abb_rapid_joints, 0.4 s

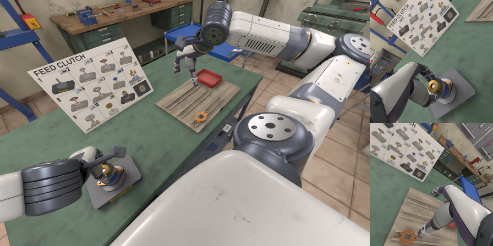R joints 70 101 -56 129 78 -71 43, 417 -427 232, 0 0 -100, 98 -19 0, 96, tips 15 -12 123, 23 106 124, 6 106 125, -10 40 66, -21 39 60. L joints 108 19 -113 132 53 -73 107, 400 -7 112, 0 1 -100, -96 28 0, 40, tips 15 -19 124, 24 -74 125, 6 -74 125, -10 -40 61, -21 -39 56. Torso joints 704. Base. Camera 100 -57 549, 41 -47 -78, -75 -66 0
T_ROB_R: MoveAbsJ [70.5,100.9,-55.8,128.6,77.8,-71.2,42.8], vmax, fine, tool0;
T_ROB_R: g_MoveTo 96.0;
T_ROB_R: Set_thumb [15.1,-12.3,123.0];
T_ROB_R: Set_index [23.2,105.6,124.3];
T_ROB_R: Set_middle [6.1,106.3,125.3];
T_ROB_R: Set_ring [-9.7,40.1,66.3];
T_ROB_R: Set_little [-21.4,39.2,59.7];
T_ROB_L: MoveAbsJ [108.0,18.5,-113.3,132.3,53.0,-73.5,107.3], vmax, fine, tool0;
T_ROB_L: g_MoveTo 40.1;
T_ROB_L: Set_thumb [15.0,-19.2,123.9];
T_ROB_L: Set_index [23.9,-74.1,125.0];
T_ROB_L: Set_middle [6.2,-74.4,125.1];
T_ROB_L: Set_ring [-10.3,-40.3,61.4];
T_ROB_L: Set_little [-21.4,-39.1,56.1];
Set_torso [704.1];
Set_base [0.0,0.0,0.0];

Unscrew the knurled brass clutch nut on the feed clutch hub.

T_ROB_R: MoveAbsJ [70.4,101.0,-55.9,128.5,77.8,-71.1,42.7], vmax, fine, tool0;
T_ROB_R: Set_thumb [14.9,-12.0,123.1];
T_ROB_R: Set_index [22.6,105.7,124.2];
T_ROB_R: Set_middle [5.5,106.3,125.3];
T_ROB_R: Set_ring [-9.8,40.1,66.1];
T_ROB_R: Set_little [-21.3,39.2,59.6];
T_ROB_L: MoveAbsJ [114.7,28.1,-123.0,128.6,60.5,-34.2,56.7], vmax, fine, tool0;
T_ROB_L: g_MoveTo 40.8;
T_ROB_L: Set_thumb [15.1,-18.9,123.9];
T_ROB_L: Set_index [24.0,-74.2,125.0];
T_ROB_L: Set_middle [6.4,-74.7,125.1];
T_ROB_L: Set_ring [-10.3,-40.2,64.3];
T_ROB_L: Set_little [-21.5,-38.9,59.3];
Set_base [0.0,0.1,0.0];
